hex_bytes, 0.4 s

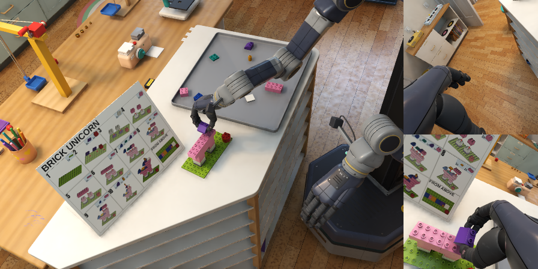R -129 1009 846, -13 98 -15, -80 -1 60, 26, tips 15 28 124, 24 69 125, 6 69 125, -10 42 56, -22 41 51. L 181 903 474, 0 100 0, 87 0 50, 96, tips 15 12 123, 21 -106 124, 4 -106 125, -13 -107 122, -28 -104 102. Base. Camera 1139, -11 78 62, 99 14 0

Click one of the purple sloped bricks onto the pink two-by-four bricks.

8627948CB82D80C77DE0E800800800800800800800800800800800800800800800800800800800800800000800800800800800800800800800800800800800800800800800800
